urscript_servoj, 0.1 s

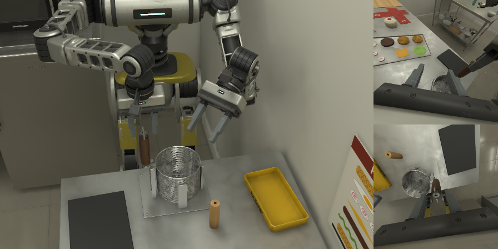R joints 99 12 -85 66 -85 100 50, 519 -41 1099, 0 0 -100, 9 -100 0, 44. L joints 43 8 -7 105 42 -95 165, 561 105 1118, 59 -56 -58, -69 -73 0, 57. Torso joints 457. Camera 1418 -7 1891, -75 6 -65, 9 100 0
servoj([1.7220, 0.2024, -1.4765, 1.1511, -1.4800, 1.7449, 0.8748]) # right
rq_move(153) # right
servoj([0.7578, 0.1423, -0.1195, 1.8312, 0.7268, -1.6542, 2.8788]) # left
rq_move(123) # left
set_torso([0.457])

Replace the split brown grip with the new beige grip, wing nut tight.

servoj([1.7134, 0.2057, -1.4813, 1.1581, -1.4857, 1.7357, 0.8832]) # right
